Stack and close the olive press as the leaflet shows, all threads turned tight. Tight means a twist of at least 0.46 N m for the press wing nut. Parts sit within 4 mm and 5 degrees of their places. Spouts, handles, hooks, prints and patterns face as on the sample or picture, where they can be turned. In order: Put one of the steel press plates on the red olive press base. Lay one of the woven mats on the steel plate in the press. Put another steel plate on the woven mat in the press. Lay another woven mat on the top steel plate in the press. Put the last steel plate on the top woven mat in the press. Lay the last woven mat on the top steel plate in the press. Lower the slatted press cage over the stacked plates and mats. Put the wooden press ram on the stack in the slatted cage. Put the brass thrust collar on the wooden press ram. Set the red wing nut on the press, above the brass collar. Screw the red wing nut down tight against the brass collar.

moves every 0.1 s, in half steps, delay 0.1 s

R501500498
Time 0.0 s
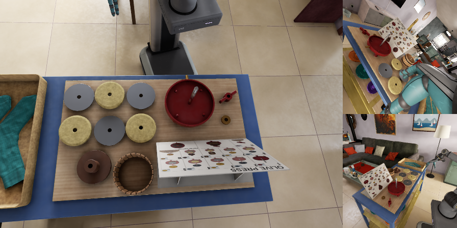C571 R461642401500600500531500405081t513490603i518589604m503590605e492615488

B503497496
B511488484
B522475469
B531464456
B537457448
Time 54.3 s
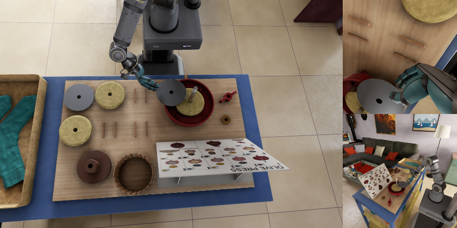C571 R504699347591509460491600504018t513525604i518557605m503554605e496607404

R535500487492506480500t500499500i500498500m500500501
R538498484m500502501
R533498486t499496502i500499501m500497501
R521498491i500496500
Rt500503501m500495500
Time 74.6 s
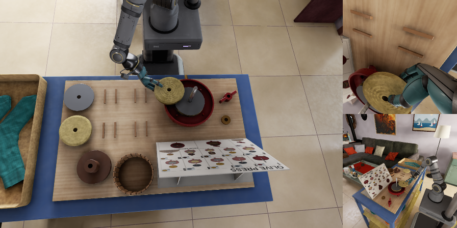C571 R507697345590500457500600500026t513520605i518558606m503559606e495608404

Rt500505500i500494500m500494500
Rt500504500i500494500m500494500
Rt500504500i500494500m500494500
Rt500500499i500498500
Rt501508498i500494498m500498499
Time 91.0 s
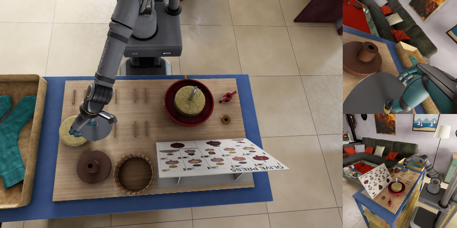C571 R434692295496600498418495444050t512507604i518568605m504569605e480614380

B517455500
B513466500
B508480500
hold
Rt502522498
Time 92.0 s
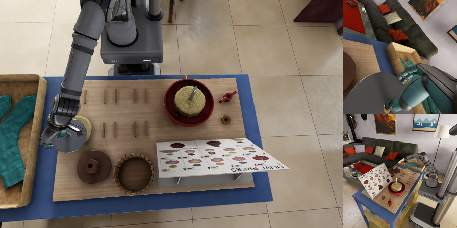C571 R414692285496600498418495444050t512507605i518568605m504569605e460614371

R521490491500498500500
R544484480501494498500t503522497i498488499m500493499
R576474462501488498500
R596468452501486498500
R612464445503484499500
R619462444503484499500
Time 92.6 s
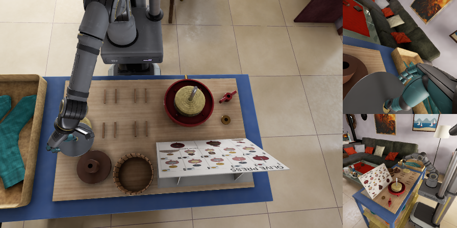C571 R426688279497600498421496439050t514507605i517569605m504569605e464615370

R620462442503482499500
R620462442501482498500t500521497i500486498
R620472442501482498500
R620486442501482498500
R609504446501484498500
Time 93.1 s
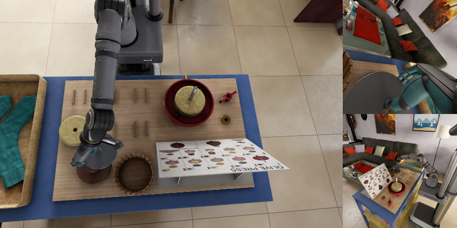C571 R451682267497600498429497429050t514507605i518569605m504569605e470622365

R593518455501486498500
R565528468
R539532480501494498500
R518534492t499521497i499487498
R507532498
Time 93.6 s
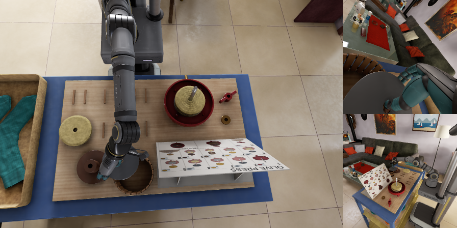C571 R467686260498600499435498424050t514507605i518569605m504569605e474630360

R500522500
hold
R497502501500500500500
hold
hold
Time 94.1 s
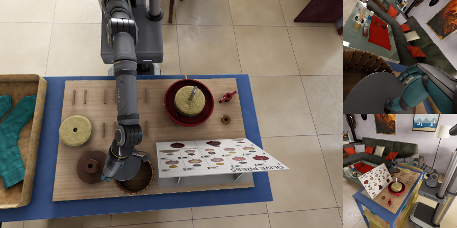C571 R468691259498600499435498424050t512507605i517569605m504569605e474632359

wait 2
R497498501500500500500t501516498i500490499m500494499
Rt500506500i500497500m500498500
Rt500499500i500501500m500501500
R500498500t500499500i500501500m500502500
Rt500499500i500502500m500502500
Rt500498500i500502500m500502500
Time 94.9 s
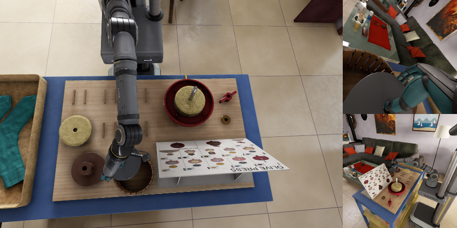C571 R467691259498600499435497424054t512504605i518570605m504571605e475632359

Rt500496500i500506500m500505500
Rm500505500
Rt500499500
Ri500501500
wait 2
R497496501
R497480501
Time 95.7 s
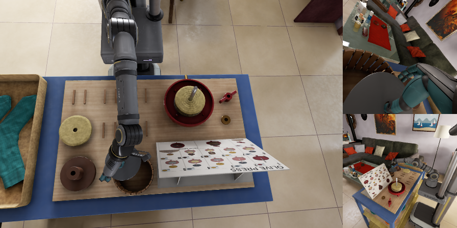C571 R468691259498600499435498424062t512502605i518576605m503576605e475632359

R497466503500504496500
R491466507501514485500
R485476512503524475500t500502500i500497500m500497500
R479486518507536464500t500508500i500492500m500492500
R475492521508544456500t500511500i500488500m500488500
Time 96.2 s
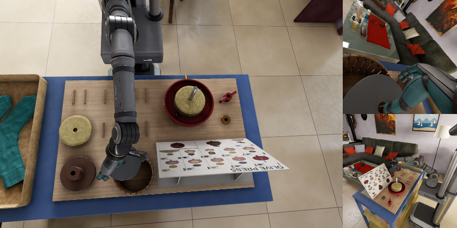C571 R466686261506600499429504430060t512503605i518575605m504575605e472630359

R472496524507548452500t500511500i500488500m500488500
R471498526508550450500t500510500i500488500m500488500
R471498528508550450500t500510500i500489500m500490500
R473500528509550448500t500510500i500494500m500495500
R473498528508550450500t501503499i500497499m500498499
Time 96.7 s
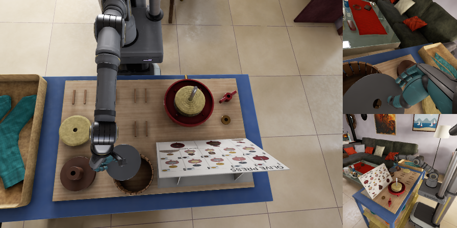C571 R462685265540592497416535458026t512518605i518557606m504557605e463629359

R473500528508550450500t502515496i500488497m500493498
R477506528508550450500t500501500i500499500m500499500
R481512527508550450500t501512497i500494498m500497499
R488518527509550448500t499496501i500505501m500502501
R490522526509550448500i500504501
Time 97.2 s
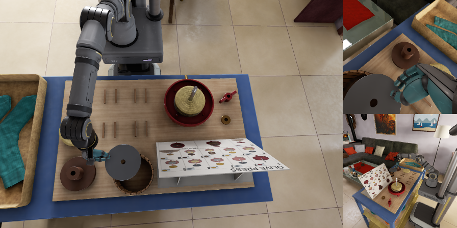C571 R458685270564575484423563488012t513527603i518551604m504553604e457625361

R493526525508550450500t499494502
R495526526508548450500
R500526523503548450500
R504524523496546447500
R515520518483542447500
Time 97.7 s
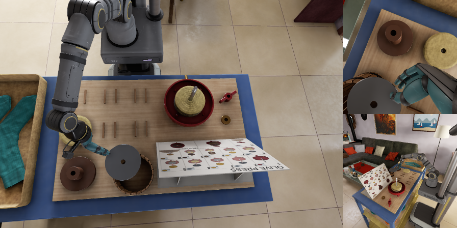C571 R458689275578549461452587515018t512524605i518554605m504555605e450621365

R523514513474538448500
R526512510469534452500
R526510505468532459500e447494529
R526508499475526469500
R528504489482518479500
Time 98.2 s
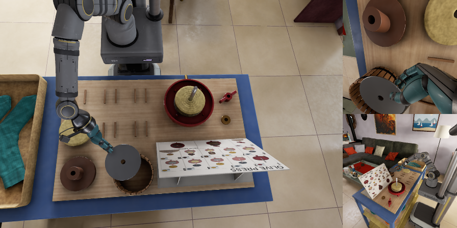C571 R462692276575512435490599507018t512524605i518554605m504555605e441617372

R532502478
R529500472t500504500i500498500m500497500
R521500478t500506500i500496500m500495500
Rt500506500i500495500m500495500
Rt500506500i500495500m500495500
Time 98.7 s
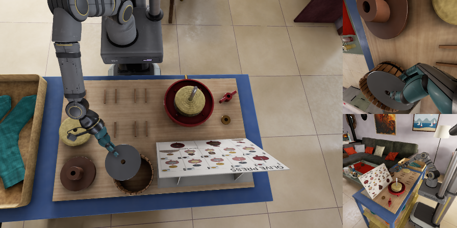C571 R468692272570500429500600500012t513528605i518552605m504551605e438619371

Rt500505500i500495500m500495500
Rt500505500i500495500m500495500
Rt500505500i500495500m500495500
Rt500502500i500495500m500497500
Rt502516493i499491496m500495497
